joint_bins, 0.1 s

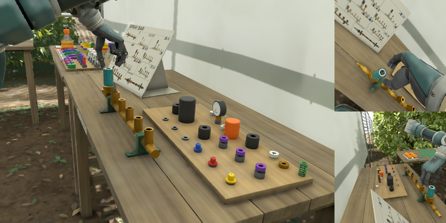R joints 113 4 -100 110 -108 82 -77, 436 165 168, 0 -1 -100, 99 11 0, 41, tips 15 19 124, 24 75 125, 6 75 125, -10 40 61, -22 40 55. Torso joints 662. Base. Camera 94 -815 369, 48 81 -34, 87 -50 4

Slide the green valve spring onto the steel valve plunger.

129 140 126 134 128 128 125 111 128 128 128 128 128 128 128 128 128 128 128 128 128 128 128 128 128 128 128
